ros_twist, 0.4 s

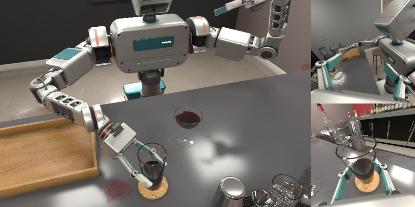R 785 -176 80, 66 60 -44, 67 -74 0, 71. L 340 226 415, -9 -95 -30, -89 21 -40, 144. Camera 1211 -278 694, -76 20 -61, 26 97 -1

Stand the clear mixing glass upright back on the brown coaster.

right_twist: {linear: {x: 0.000, y: 0.000, z: -0.020}, angular: {x: 0.00, y: 0.00, z: 0.00}}
right_gripper: {position: 0.061}
left_twist: {linear: {x: 0.000, y: 0.000, z: 0.000}, angular: {x: 0.00, y: 0.00, z: 0.00}}
left_gripper: {position: 0.144}
